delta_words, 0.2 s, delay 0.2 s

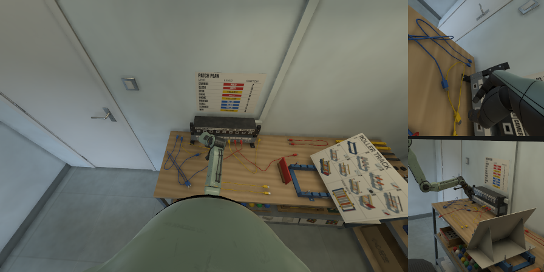R 29 830 594, 26 91 33, -74 -3 67, 7, tips 19 38 148, 21 76 151, 8 52 89, -13 48 80. Base. Head 2 51. Camera 944, 0 78 63, 100 0 0

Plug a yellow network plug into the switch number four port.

R left 17 down 6 near 14 tipnear 4 cw 11 tipleft 2 close 1t500499500i500500500m500500499r500500500 B500500500
